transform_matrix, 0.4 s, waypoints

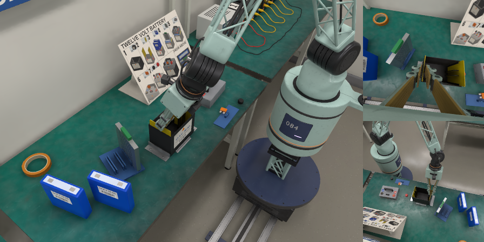R 619 -380 168, 1 -42 -91, -100 0 -1, 14. Base. Camera 1181 75 932, -58 -38 -72, -58 81 3
matrix: 0.001 -1.000 0.010 0.619 -0.905 -0.005 -0.425 -0.380 0.425 -0.008 -0.905 0.168; gripper: 0.014
base: 0.000 0.000 0.000

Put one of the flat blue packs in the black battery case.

matrix: 0.060 -0.997 0.039 0.697 -0.909 -0.071 -0.410 -0.379 0.412 -0.011 -0.911 0.211; gripper: 0.054
